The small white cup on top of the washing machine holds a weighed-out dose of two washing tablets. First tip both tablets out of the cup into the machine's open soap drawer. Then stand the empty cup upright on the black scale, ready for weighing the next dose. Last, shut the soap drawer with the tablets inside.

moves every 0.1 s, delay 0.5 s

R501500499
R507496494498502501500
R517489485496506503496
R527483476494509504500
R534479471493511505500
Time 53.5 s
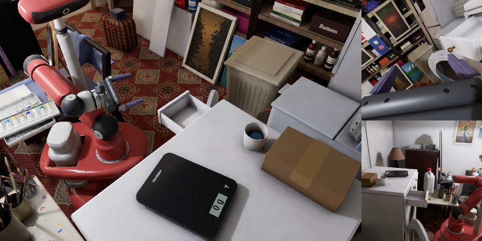C547 R456671453587507548544533416110e348674490

R538478468492513506500
R539478466492513507496
R538479465493512507500e529479485
R539481465494512507500e524482477
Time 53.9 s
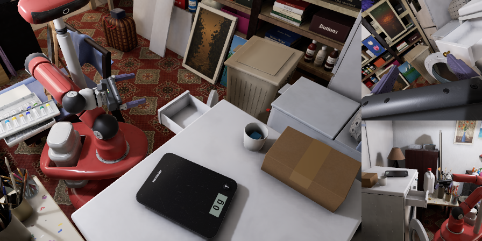C547 R461668449590511543538530413106e351671489

R539483465494512507500e529482480
R540485465494511507496
R541487464495511507500
R541489464495510507500
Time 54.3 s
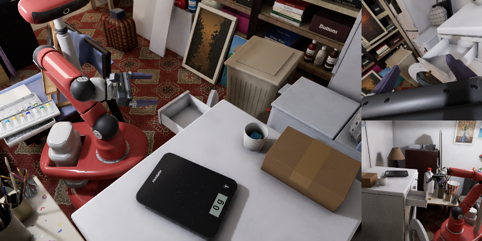C547 R477659436594524525519522404102e364660487

R540491465496509507500
R540493464496509507496
R541494464496509506500
R541495464497509506500
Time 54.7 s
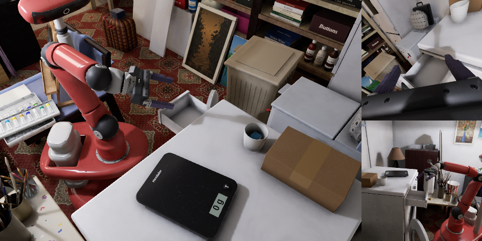C547 R494652421593536507501514401098e378652479

R539496465498508506500
R538496466498508506500
R533496470498507506500
R527497477499505505497
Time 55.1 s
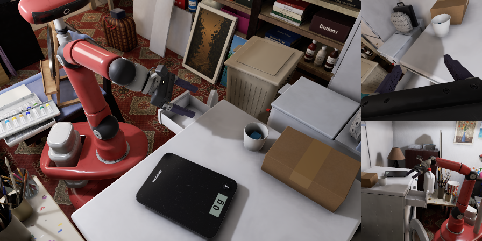C547 R511648406588546491487507401094e398646471

R517497485499503502497
hold
hold
hold
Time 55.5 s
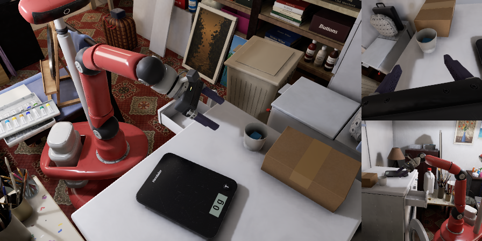C547 R528647391582554480475502403094e417646459

hold
hold
hold
hold
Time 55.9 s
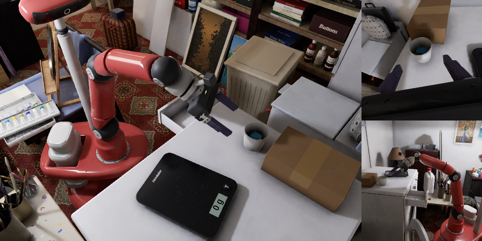C547 R534646386579557476471500404091e428648452

hold
R499498500
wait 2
R500501500500500500497
R509507497
R520515493500500500493
R529522490
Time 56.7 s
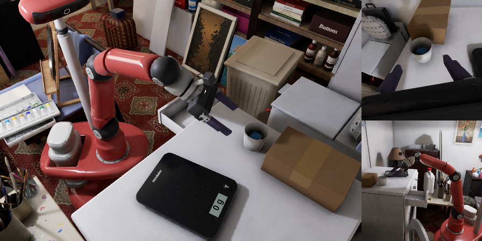C547 R534646386579556476471500404091e428647452

R532524490
R530521491
R525517492500500500493
R519513494
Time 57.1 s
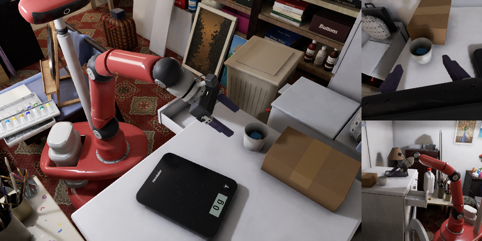C547 R537648385579556476471500404084e429648452

R514510496500500499496
R507505498
hold
hold
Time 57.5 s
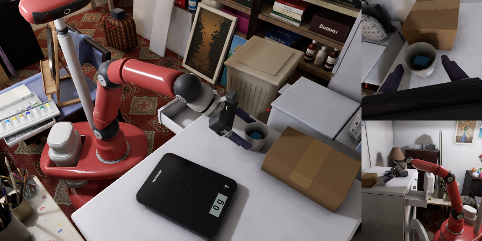C547 R550658381579557476471500404078e438651447

R499499500500500500493
hold
R499499500500500500493
hold
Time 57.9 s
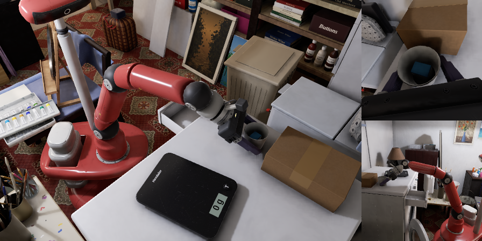C547 R556662379579556477471501404073e443653444

R499497501499500500493
R498487503
R495477505500500500493
R491472508
